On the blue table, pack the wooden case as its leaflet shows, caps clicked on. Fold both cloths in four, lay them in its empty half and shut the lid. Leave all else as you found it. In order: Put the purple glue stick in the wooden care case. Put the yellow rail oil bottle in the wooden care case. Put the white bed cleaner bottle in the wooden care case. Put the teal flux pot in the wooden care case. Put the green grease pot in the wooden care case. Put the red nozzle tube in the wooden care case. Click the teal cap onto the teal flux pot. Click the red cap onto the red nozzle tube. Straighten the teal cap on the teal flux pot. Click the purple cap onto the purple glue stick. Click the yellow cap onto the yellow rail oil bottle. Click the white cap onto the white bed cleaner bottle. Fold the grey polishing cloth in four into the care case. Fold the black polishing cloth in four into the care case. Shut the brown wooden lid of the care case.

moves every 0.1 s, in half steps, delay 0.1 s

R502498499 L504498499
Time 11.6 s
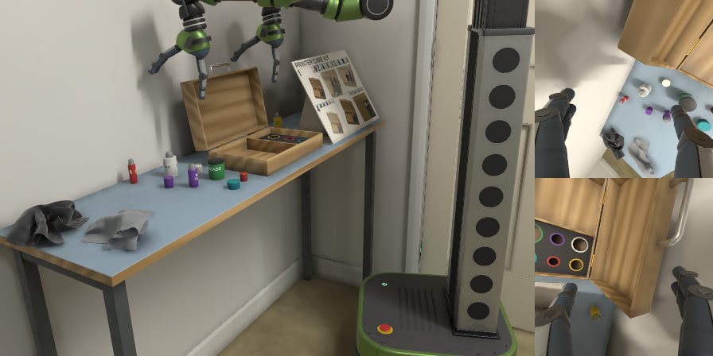C519 R485549654452588498414454522126t500425646i512574647m488574647e583503659 L435548585453588510586548481126t500575645i512426647m488426647e530485564

R504488499501500504500
R506472498502502512500
R513450496505502524500
R523432493506504534500
R543428489510502533500
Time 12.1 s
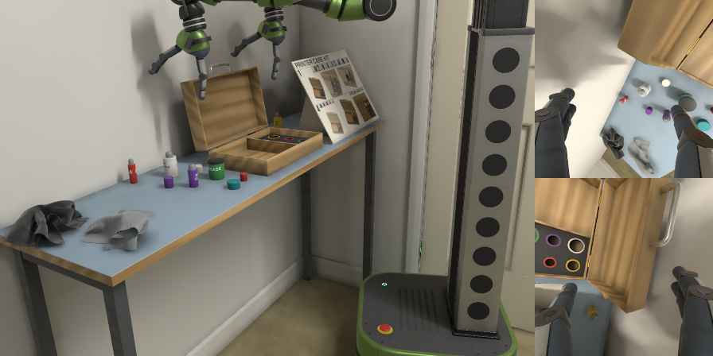C519 R485544654446584500417448521126t500425646i512574647m488574647e585504658 L434548585453588510586548481126t500575645i512426647m488426647e530485564

R566438484514500527500
R588454480518496520500
R606468477521494515500 L502498501
R615474474522492512500
R620478474522492510500
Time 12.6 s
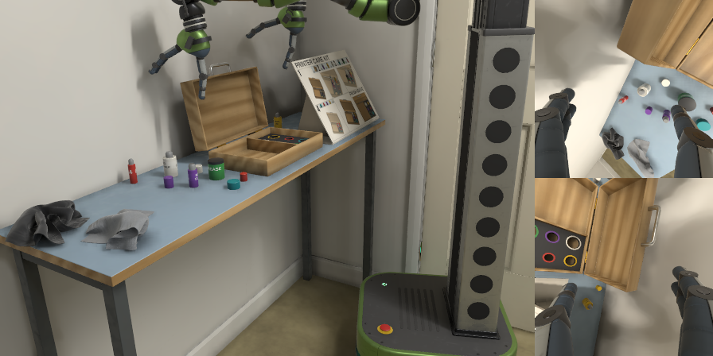C519 R499534650434575507427433514126t500425646i512574647m488574647e602508657 L435548585453588510586548481126t500575645i512426647m488426647e530485564

R622478476522492510500
R623480478522492510500
R621486486521492506500
R617496500521492500500
R614506518519490494500
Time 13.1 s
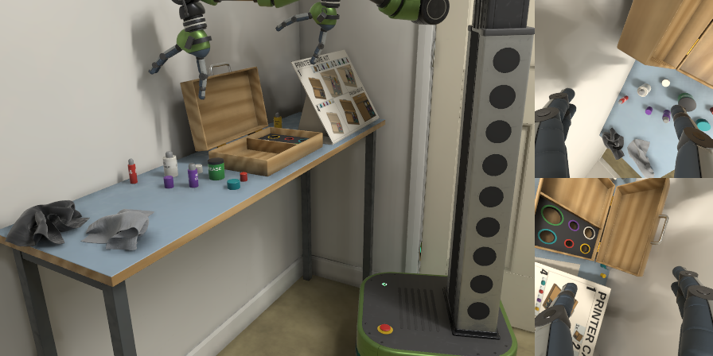C519 R522530646429569514431428500126t500425646i512574647m488574647e625509661 L435547585453588510586548481126t500575645i512426647m488426647e530484564

R612516531517490488500
R613522541515490487500
R613526543514490485500 L502498499
R612526546516490485500
R612526546516490483500
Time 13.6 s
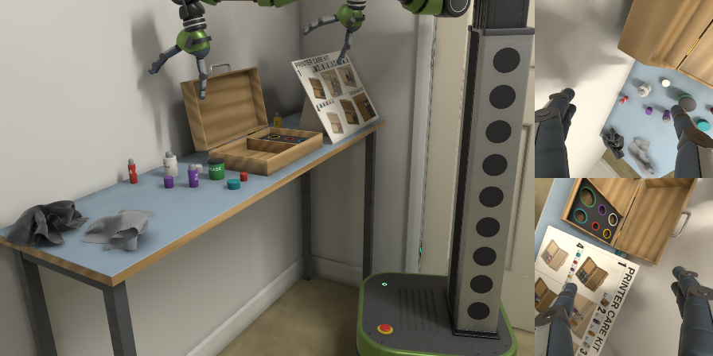C519 R543534652433572517426434488126t500425646i512574647m488574647e644505669 L435548585453588510586548481126t500575645i512426647m488426647e530484564

R612526546516490483500
R612528546516490483500
R612528546516490483500
R612528546516490483500
R612528546516490483500
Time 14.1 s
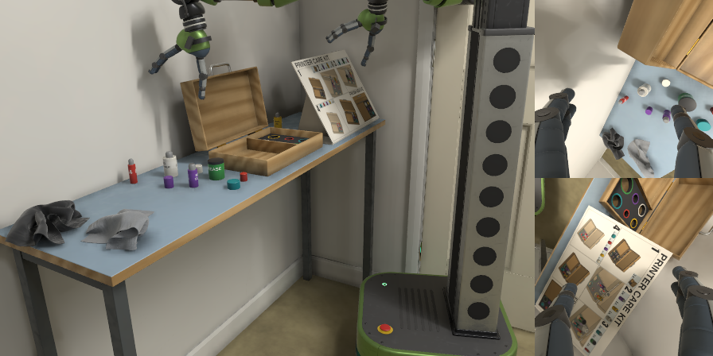C519 R562539660439577520421443477126t500425646i512574647m488574647e662496677 L434548585454588510586548481126t500575645i512426647m488426647e530484564

R497494503497500505500
L512492511
hold
R497496503499500502500
L508494506
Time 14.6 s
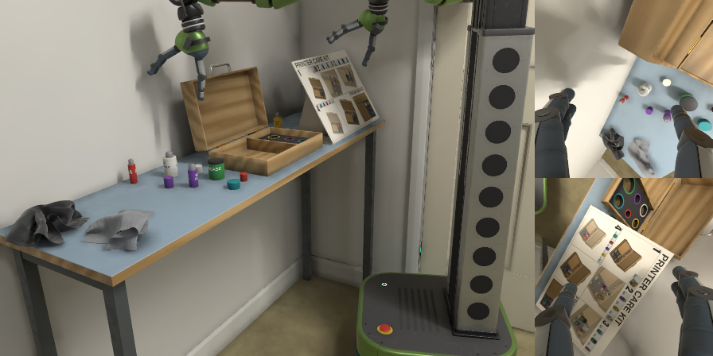C519 R562539660439577520421443477126t500425646i512574647m488574647e663495678 L434548584454588511586548481126t500575645i512426647m488426647e530485564

R504500501500500500500
R505502494500500500500
R501502489
R495502491
hold
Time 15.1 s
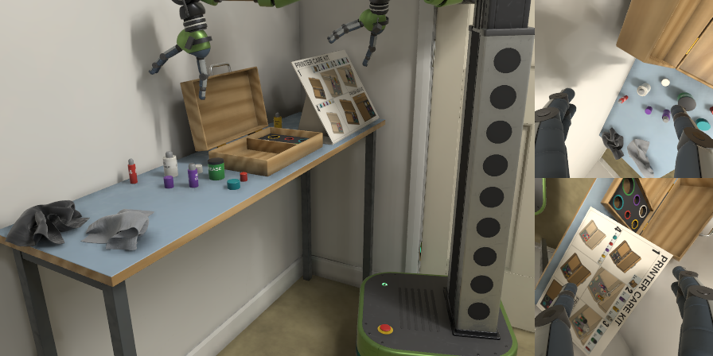C519 R562539659439576520421443477126t500425646i512574647m488574647e662495678 L435547585453588511586548481126t500575645i512426647m488426647e530484565

hold
R501500502
hold
Lt500498500i500502500m500502500
L508500498500506500500t500490500i500510500m500510500
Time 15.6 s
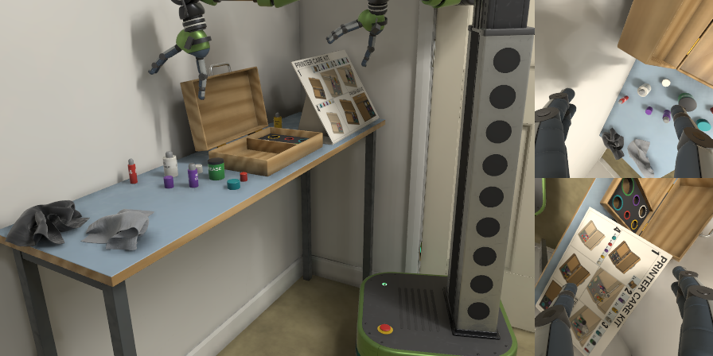C519 R561539659439577520421443477126t500425646i512574647m488574647e660496678 L434548585453588510586548481126t500575645i512426647m488426647e530484565

L514504490499514498500t500488500i500512500m500512500
L522508477497524497500t500489500i500511500m500511500
L531512465496534495500t500489500i500511500m500511500
L537516457496542495500t500489500i500511500m500511500
L540520452496546493500t500489500i500511500m500511500
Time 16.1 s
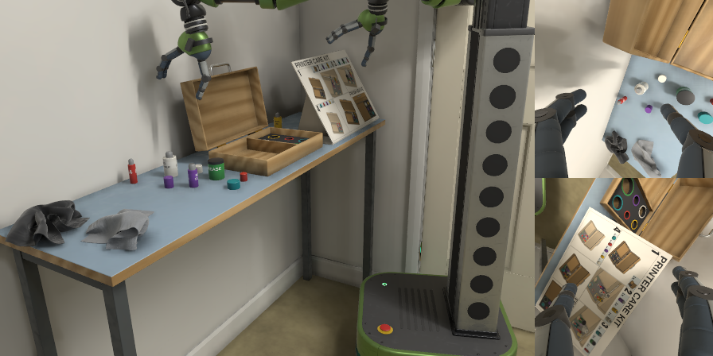C519 R561539659439577520421443477126t500425646i512574647m488574647e660496678 L437549581457589515584546470098t500559646i512443647m488443647e531486563

L539518451494548493500t500489500i500511500m500511500
L542520452494548493500t500489500i500511500m500511500
L542518454494548493500t500489500i500511500m500511500
L545520455496548493500t500495500i500504500m500504500
L546518457496548493500t500500499
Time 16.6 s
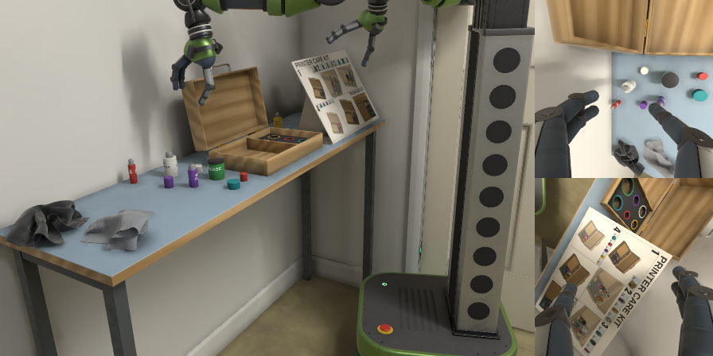C519 R561539659439577520421443477126t500425646i512574647m488574647e660496678 L445553572467591525572541444065t500542646i512459647m488459647e536490558

L548520458496548493500t500495499i500504499m500504499
L549520462494548495500t500482497i500514498m500514498
L552520464491546497500t500499500i500501500m500501500
L553520467489546497500t500504501i500498501m500498501
L556520471487546498500t500508501i500495501m500495501
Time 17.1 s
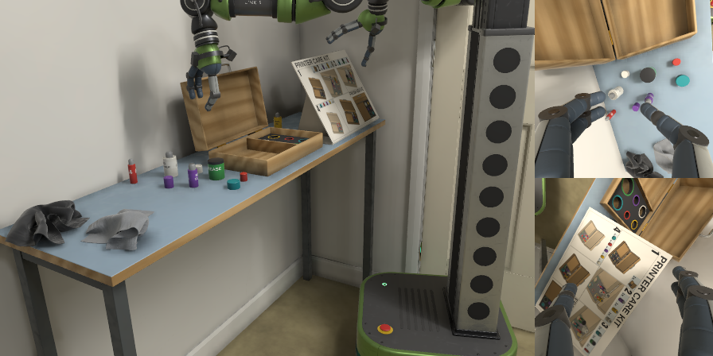C519 R561539659439577520421443477126t500425646i512574647m488574647e660496678 L454558564479593530552537423051t500534645i512466646m488466646e542495555

L556520473487546498500
L560520476485546498500
L562520477484546496500
L565520478485548498500
L566520478486548496500
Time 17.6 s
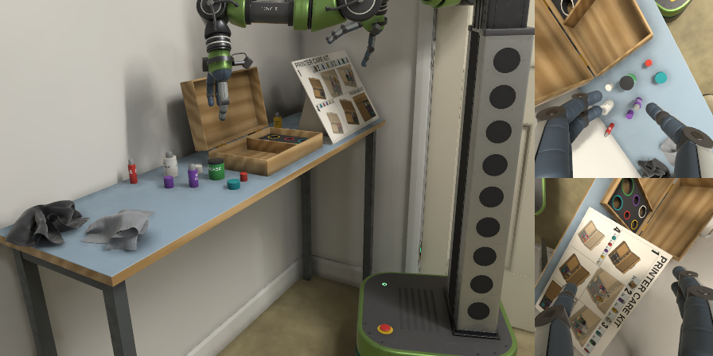C519 R561539659439577520421443477126t500425646i512574647m488574647e660496678 L465562559490596526526528408059t500539645i512462647m488462647e551500554

L568520477487548498500
L571520479487546498500
L571520479487546498500
L573518480487546498500
L574516482487546498500
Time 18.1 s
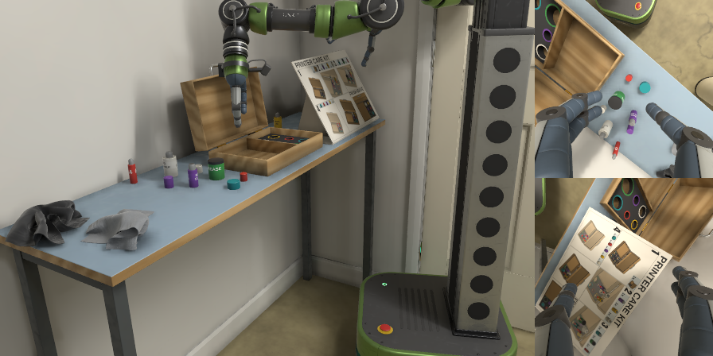C519 R561539659439577520421443477126t500425646i512574647m488574647e660496678 L477566554499598520497520402059t500539645i512462647m488462647e564505553

L575514484487546500500
L575512484488546502500
L575510484490548503500
L577510485491548505500
L578508487493548504500
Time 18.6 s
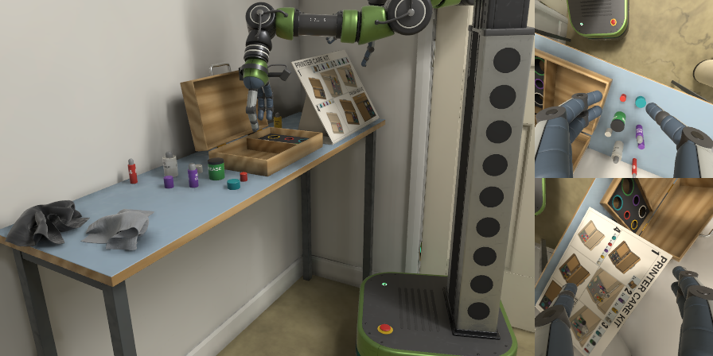C519 R561539659439577520421443477126t500425646i512574647m488574647e660496678 L491569551504599512466512407059t500539645i512462647m488462647e579509552

L579506487493548506500
L580506488493548506500
L582506488492548507500
L584506489491546505500
L586504489491546505500
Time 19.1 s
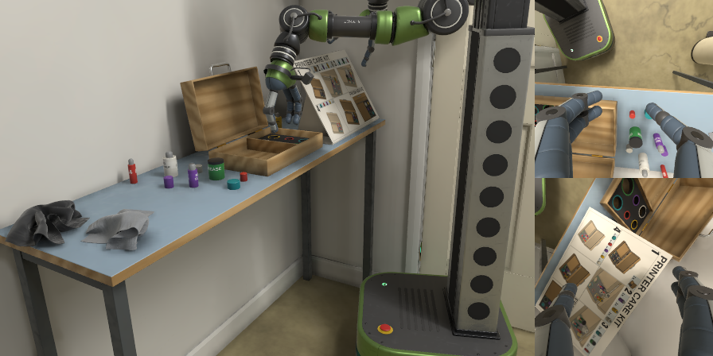C519 R561539659439577520421443477126t500425646i512574647m488574647e660496678 L506571548503600506438506422059t500539645i512462647m488462647e599509550

L582504488493544504500
L576502490495542506500
L564502491495534504500
L550502493497528503500
L534502496
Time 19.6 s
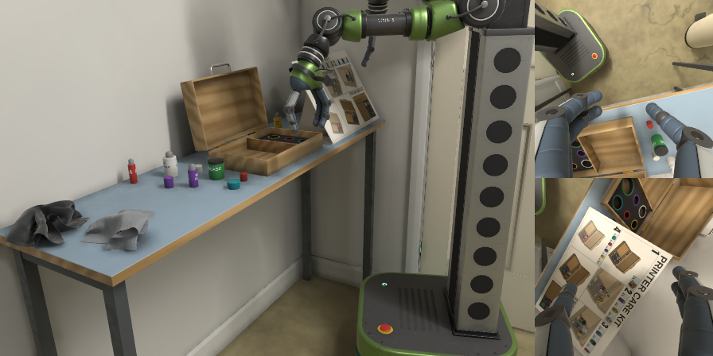C519 R561539659439577520421443477126t500425646i512574647m488574647e660496678 L520572546501600501419501441059t500539645i512462647m488462647e618506549

L518500499499510502500
hold
hold
hold
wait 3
L504498501
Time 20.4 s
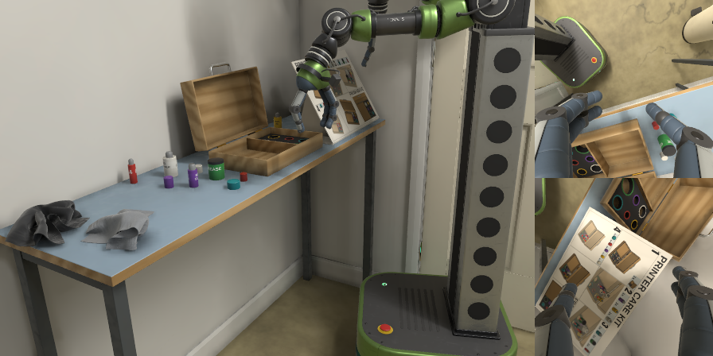C519 R561539659439577520421443477126t500425646i512574647m488574647e660496678 L523572545500600500416500446059t500539645i512462647m488462647e623504548

hold
hold
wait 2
B502503497
L502500501 B507510491
B515520482
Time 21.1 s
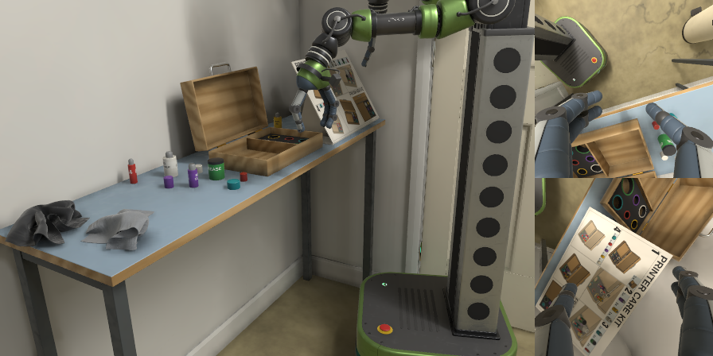C519 R562539659439577520421443477126t500425646i512574647m488574647e660496678 L523571546500600500416500446059t500539645i512462647m488462647e623504548

B524530474
B531539466
L489506493501500497500 B536545460
B540550456
B543552453
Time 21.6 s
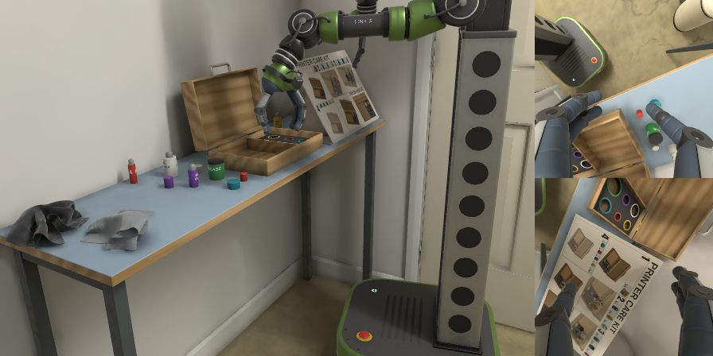C519 R550539651442577527419443486126t500425646i512574647m488574647e651497661 L499572543500600500410500456059t500539645i512462647m488462647e602504536

B544553452
B543552453
B540549455
B537545459
B532539465
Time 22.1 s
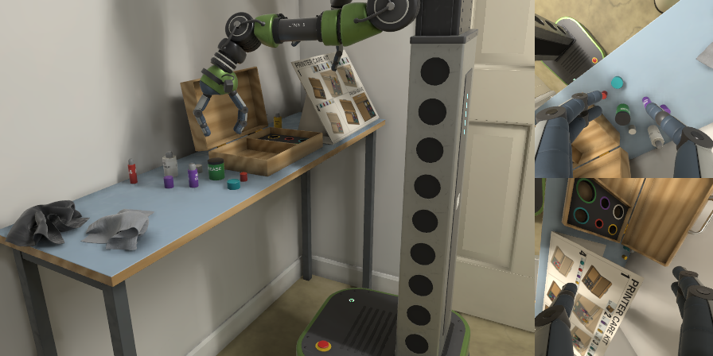C519 R532539642447577536418443500126t500425646i512574647m488574647e634496635 L463572544500600500404500472059t500539645i512462647m488462647e564504520

B525532472
B517523480
B510513488
hold
hold
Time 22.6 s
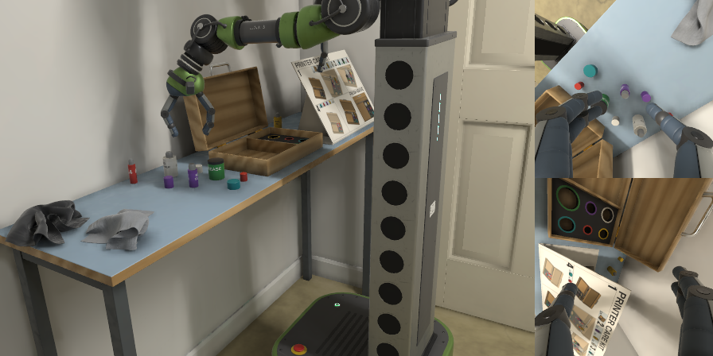C519 R522539639450577540418443506126t500425646i512574647m488574647e622496622 L446572547501600500402501479059t500539645i512462647m488462647e542504514

hold
hold
hold
hold
hold
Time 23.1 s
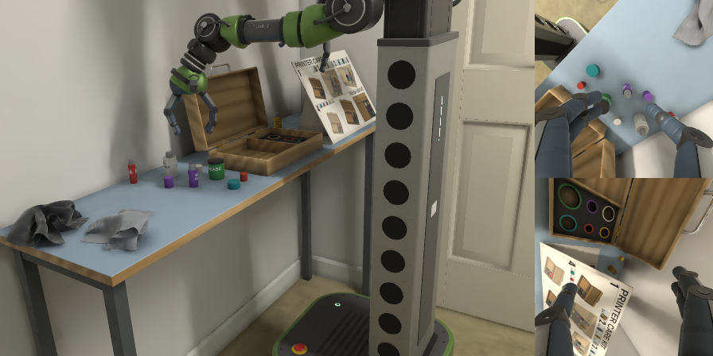C519 R523539640450577540418443506126t500425646i512574647m488574647e622496623 L447572547500600500402500479059t500539645i512462647m488462647e542504515

hold
hold
hold
R501500512501492502500t500507500i500493500m500493500 L500508503t500495500i500505500m500505500
R498500527504486502500t500512500i500488500m500488500 L496520505
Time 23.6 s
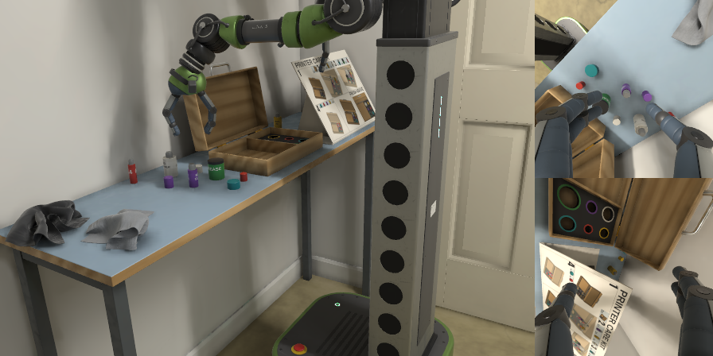C519 R523539640450577540418443506126t500425646i512573647m488573647e622496623 L447572547500600500402500479059t500539645i512463647m488463647e541504515

R492500546508476501500t500511500i500489500m500489500 L492534509t500495500i500505500m500505500
R490496563513470497500t500511499i500490499m500490499 L490544510t500495500i500505500m500505500
R488486573515466491500t500511500i500489500m500489500 L488548514t500492499i500506499m500506499
R486476581517466482500t500511500i500489500m500489500 L488552514t500497500i500502500m500502500
R484468581517468477500t500512500i500488500m500488500 L489554516
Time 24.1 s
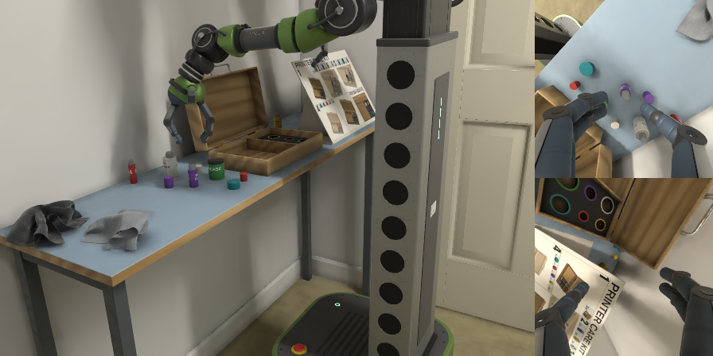C519 R521538650445575536418444489094t500444646i512555647m488555647e622496612 L446579549500600500402500479042t500530645i512471646m488471646e539505515

R482466579517468472500t500511500i500489500m500489500 L488556514
R478472577514468472500t500511500i500489500m500489500 L490556513t500501500
R476482577508466471500t500504500i500497500m500497500 L494556509
R473500576502468470500t500515498i500488499m500488499 L496556505
R468518577498468468500t500503500i500498500m500498500 L500556503
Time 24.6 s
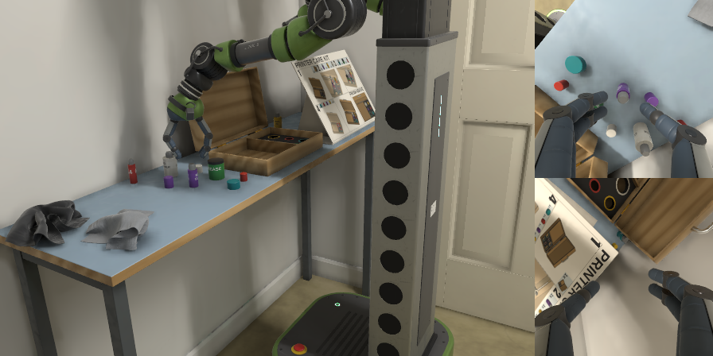C519 R517533664451581531414461466066t500458646i512541647m488541647e607502605 L444589552500600500402500479043t500531645i512470647m488470647e534507517

R464540575493472468500t500516497i500487498m500487498 L500552500
R462558575489476466500t500496500i500501500m500501500 L500548500
R461574570486480465500 L500538500
R462586565486484465500t500492501 L500530500
R464592558484488467500
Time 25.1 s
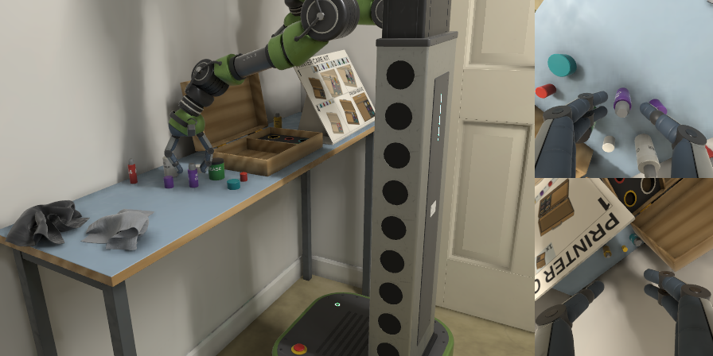C519 R510543678465592518415477453056t500463645i512536646m488536646e586508612 L443599552501600500402500479043t500531645i512470647m488470647e530508519

R469596554484492467500 L502508499
R472600549484494469500i500501500m500501500
R476602544485496471500
R482598539488496474500
R486590531491496479500
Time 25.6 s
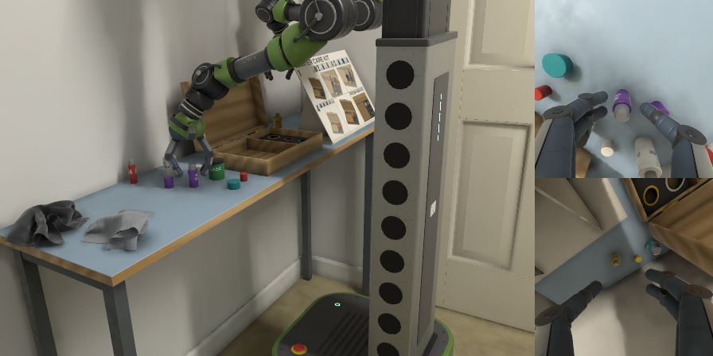C519 R504562688485599506414490450059t500461645i512538646m488538646e569509624 L443601552500600500402500479043t500531645i512470647m488470647e530508519

R493574523493496485500
R497556515496498488500
R499534508
hold
hold
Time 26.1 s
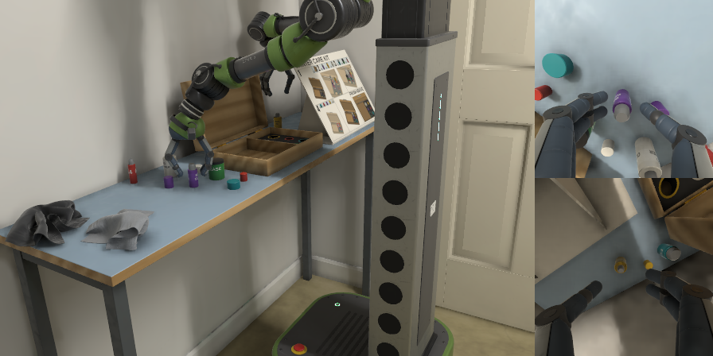C519 R503575692495600502414497449059t500461645i512538646m488538646e560508631 L443601552500600500402500479043t500531645i512470647m488470647e530508519

hold
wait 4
R503498498 L499500498
hold
hold
hold
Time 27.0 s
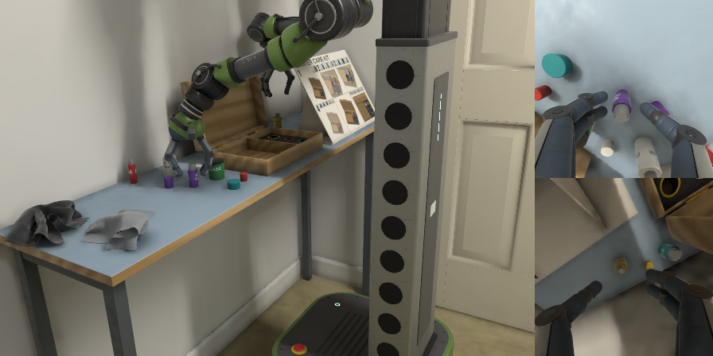C519 R503575692495600502414497449059t500461645i512538646m488538646e560508631 L443601552500600500402500479043t500531645i512470647m488470647e529508519

hold
R501508502499498498500t500501500i500499500m500499500 L502498499t500495500i500506500m500506500
R499518506t500505500i500496500m500496500
R499534511498498497500t500503500i500497500m500497500
R498544514498498494500t500503500i500497500m500497500 Lt500496500i500506500m500506500
R498552514497498492500t500508499i500493499m500493499 Lt500496500i500506500m500506500
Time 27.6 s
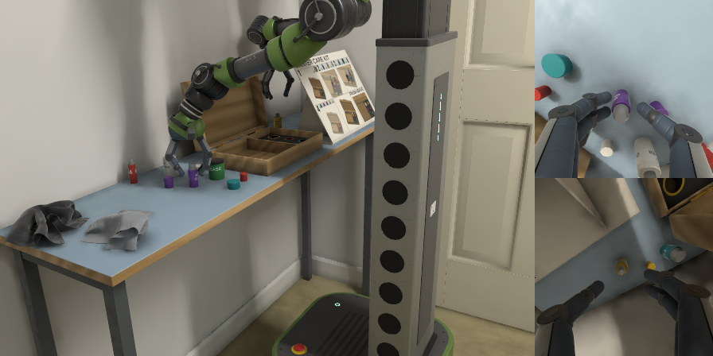C519 R503578693496600501415497448054t500464645i512535646m488535646e558508632 L443601552500600500402500479033t500526645i512476647m488476647e529508519

R500554513t500502500i500498500m500498500 Lt500496500i500506500m500506500
R500556510t500507499i500495499m500495499 Lt500496501i500506500m500506500
R502558506499500498500t500497501i500502501m500502501 Lt500496501i500506500m500506500
R502558503 Lt500495500i500506500m500506500
R501558502 Li500506500m500506500
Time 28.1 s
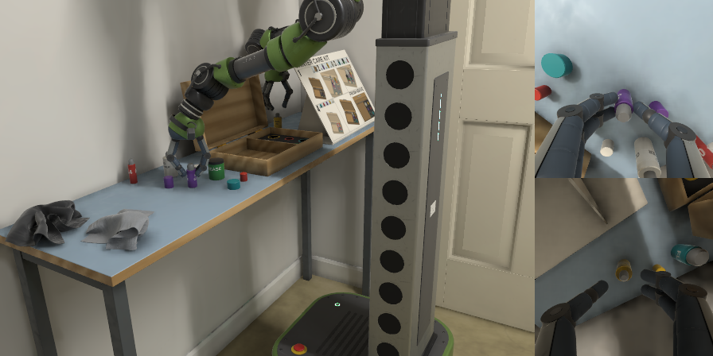C519 R503589696500600500415500447046t500469645i512531646m488531646e553506636 L443601552500600500402500479019t500520646i512484647m488484647e530508519

R502554499i500501500m500501500 Lt500496499i500503499m500503499
R502548499 Lt500491497i500506497m500506497
R502538499 Lt500486495i500509496m500509496
R502530499 Lt500485494i500510496m500510496
Lm500511496
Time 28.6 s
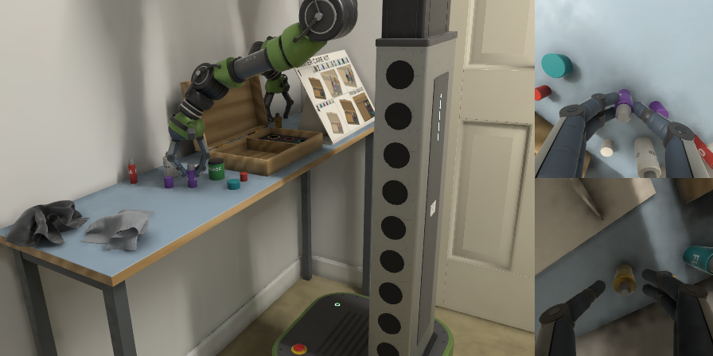C519 R503599696500600499415500447050t500466646i512533647m488533647e549504639 L443601552500600500402500479016t500519646i512486647m488485647e530508519

Li500511496
hold
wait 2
L502478499
L502456499
L503426500
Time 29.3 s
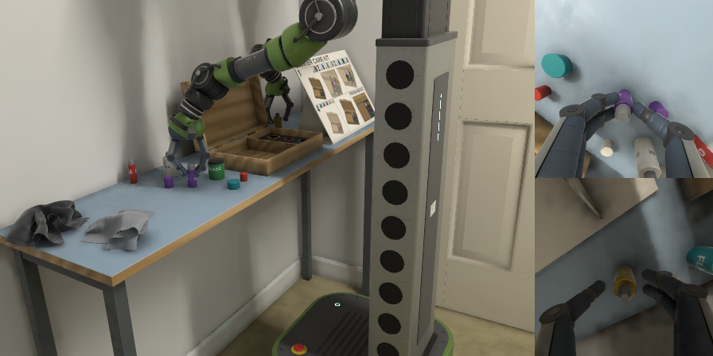C519 R503601696500600500415499447050t500466646i512533647m488533647e548504640 L443600552500600500402500479015t500518645i512486647m488485647e530508519

L505406504
L517410519
L532426538
L552454561500502500500
L565476578
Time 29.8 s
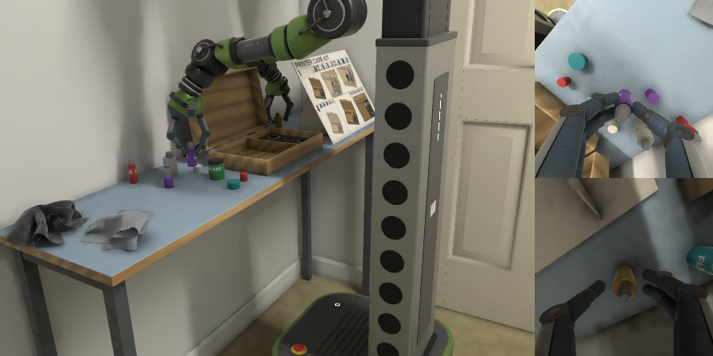C519 R503601696500600500415499447050t500466646i512533647m488533647e548504640 L445585554500600500402500479015t500518645i512486647m488485647e534506516

L574490590
L577498594
L579500596
L580500598
L578498599
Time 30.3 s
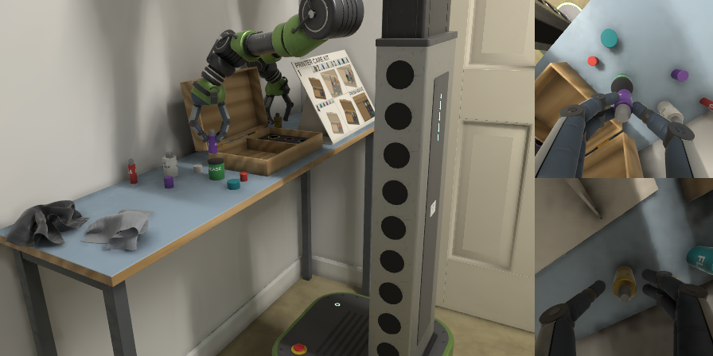C519 R503601696500600500415500447050t500466646i512533647m488533647e548504640 L458583570500600499402500480015t500518645i512486647m488485647e529506509

R502500499 L580500598
L580500598
L580500598
L580498598
L580498598
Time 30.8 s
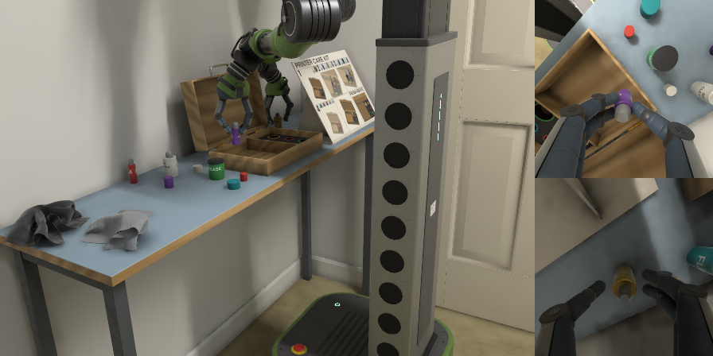C519 R503601696500600500415500447050t500466646i512533647m488533647e548504640 L473583589499600500402499480015t500518645i512486647m488485647e518508513

L579498596
L579500596
L579498596
L580498595
L579500593
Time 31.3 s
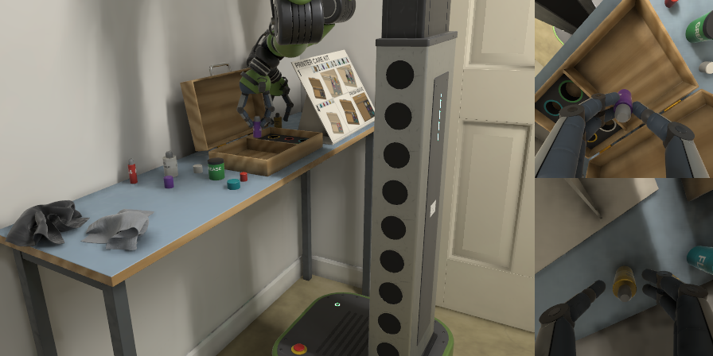C519 R503601696500600500415499447050t500466646i512533647m488533647e548504640 L487583608500600500402499480015t500518645i512486647m488485647e514510527

L575506588
L559522571
L542538548
L522548526
L510546510
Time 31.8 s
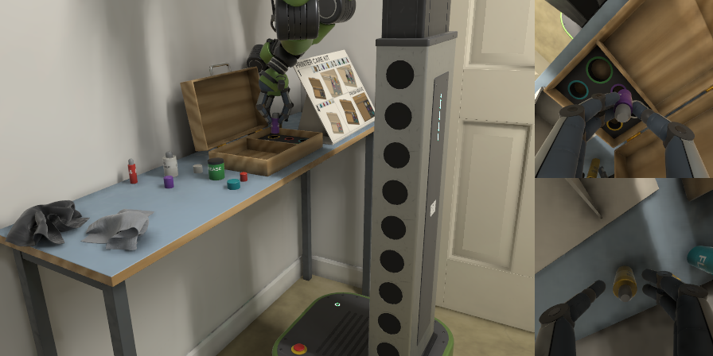C519 R503601696500600499415499447050t500466646i512533647m488533647e548504640 L500585624500600500402500480015t500518645i512486647m488485647e514508544

L503532500t500488495m500512495
L500518497
hold
hold
hold
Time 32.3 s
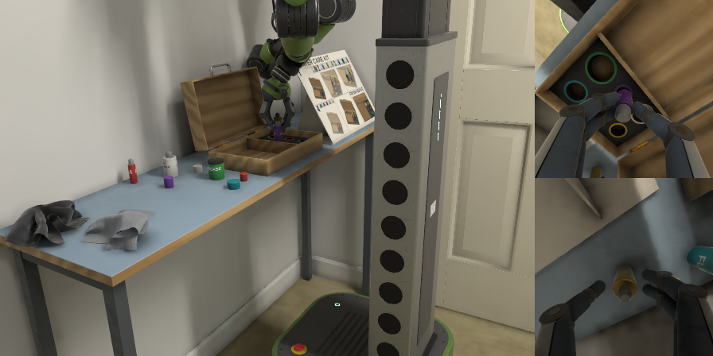C519 R503601696500600499415499447050t500466646i512533647m488533647e548504640 L501592625500600500402500480015t500518645i512486647m488486647e515507547

Rt500505500i500496500m500496500 L500502497
Ri500495500m500495500 L502506496
Rt500506500i500495500m500495500 L502512496
Rt500506500i500495500m500495500 L502516496
Rt500506500i500495500m500495500 L500518497
Rt500506500i500495500m500495500 L500520497
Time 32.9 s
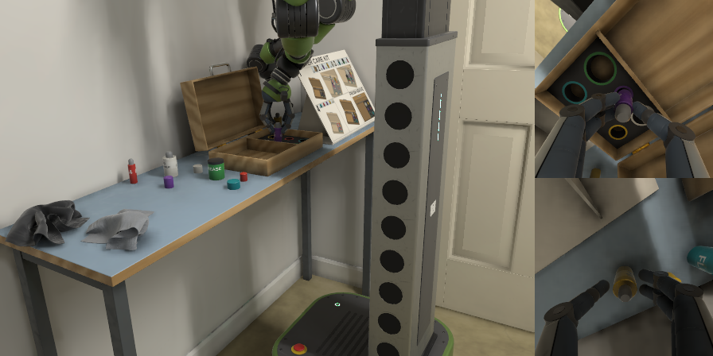C519 R503601696500600499415499447038t500472646i512528647m488528647e548504640 L501593625500600500402500480015t500518645i512486647m488486647e515507548

Rt500506500i500495500m500495500 L502520499
Rt500506500i500495500m500495500 L500522497
Rt500506500i500495500m500495500 L500520497
Rt500501500i500495500m500495500 L500516497
Rt500504498i500497499m500498499 L500510497
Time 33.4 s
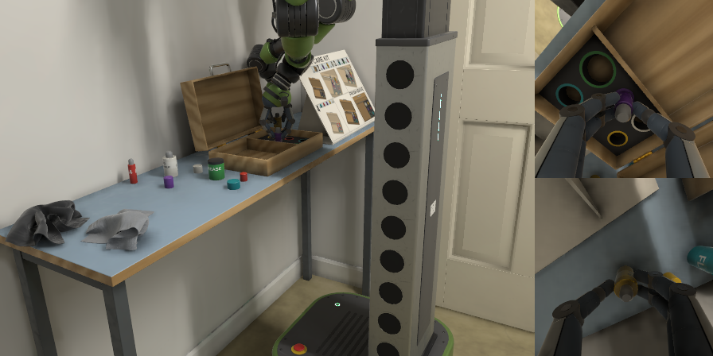C519 R503601696500600499415499447024t500480646i512521647m488521647e548504640 L502597625500600500402500480015t500518645i512486647m488486647e515507550

Rt500509497i500494498m500494498
Rt500514495i500491497m500491497
Rt500514495i500490497m500490497
Ri500489497m500489497
Ri500489496
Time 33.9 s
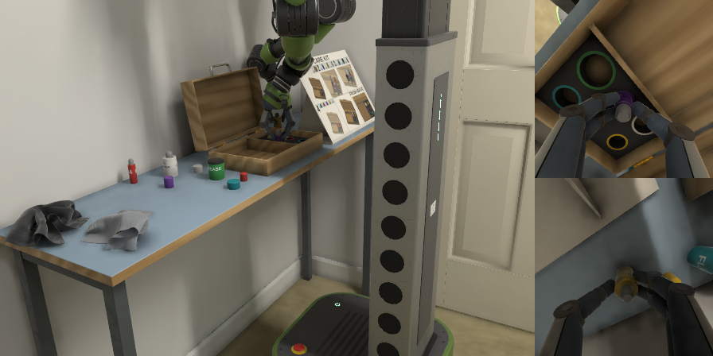C519 R503601696500600499415499447021t500482645i512520647m488520647e548504640 L501599625500600500402500480015t500518645i512486647m488486647e515507550

hold
hold
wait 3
Lt500494498i500506498m500506498
Lt500499500i500501500m500501500
Lt500501500i500498500m500498500
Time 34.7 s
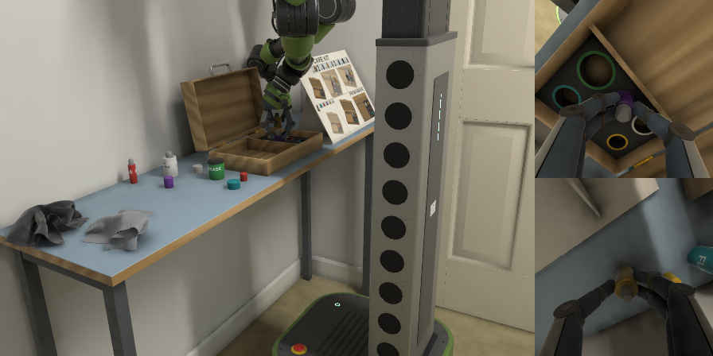C519 R503601696500600499415499447021t500482645i512520647m488520647e548504640 L501599625500600500402500480015t500519645i512486647m488486647e515507550

Lt500502500i500497500m500497500
L500498497t500503500i500496500m500496500
Lt500508500i500489500m500490500
hold
Lt500503500i500494500
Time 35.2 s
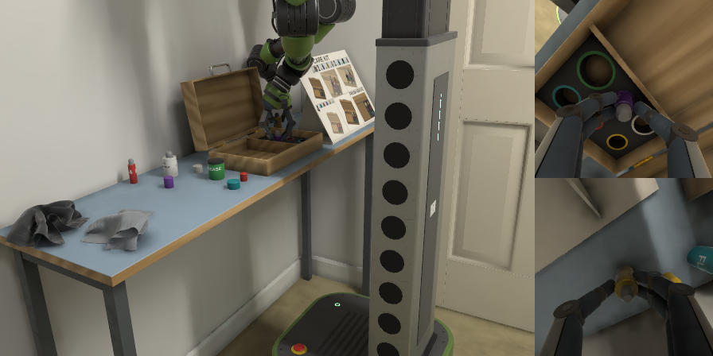C519 R503601696500600499415499447021t500482645i512520647m488520647e548504640 L501599625500600500402500480026t500523645i512480647m488480647e515507550

hold
hold
L500488497
L500470497
L498446494t500501500
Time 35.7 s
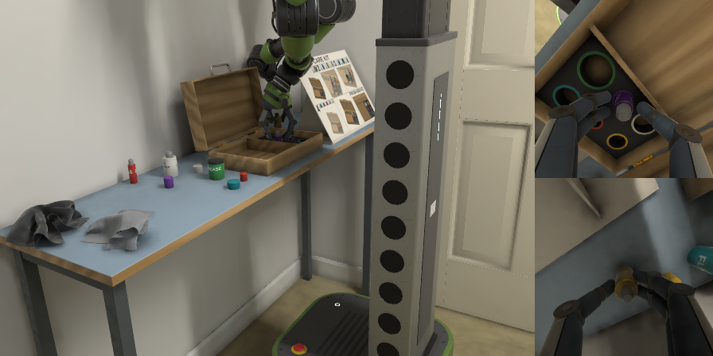C519 R503601696500600499415499447021t500482645i512520647m488520647e548504640 L501598625500600500402500480035t500527645i512474647m488474647e515507550

L493428488
L481426475
L463440455
L444460434
L432478421
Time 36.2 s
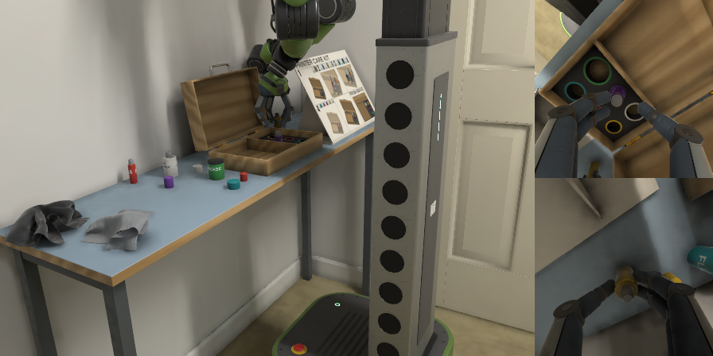C519 R503601696500600499415499447021t500482645i512520647m488520647e548504640 L498586621500600500402500480036t500527645i512474647m488474647e514508543

R500490497 L425488412
R500476497 L422492408
R504464492502494499500 L421494407
R509454486502482499500 L421494407
R516452478503470498500 L421494410
